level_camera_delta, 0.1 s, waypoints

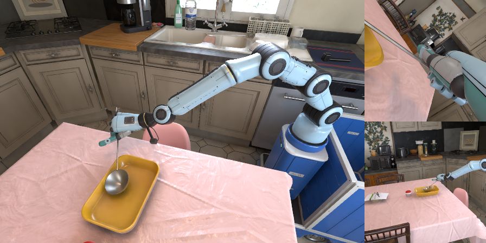R -290 593 575, -55 82 18, -83 -50 -24, 0, tips 76 115 94, 27 54 66, 6 53 63, -15 50 56, -35 54 63. Camera 635, 1 65 76, 100 -1 0

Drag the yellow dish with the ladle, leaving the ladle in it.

R535504491503502502500t501499501i500502500m500501500r500501499l500500499
